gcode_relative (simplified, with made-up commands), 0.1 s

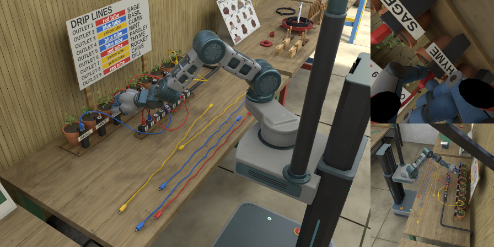R 728 164 114, 89 0 -46, -3 100 -7, 4, tips 0 -23 159, -17 0 123, 0 0 148, 23 0 94. Base. Camera -217 1057 916, 45 -68 -58, -84 -54 -1

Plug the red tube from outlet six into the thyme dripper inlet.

G91 G1 X-0.1 Y0.0 Z4.0 A0.0 B0.0 C0.0 S0.0
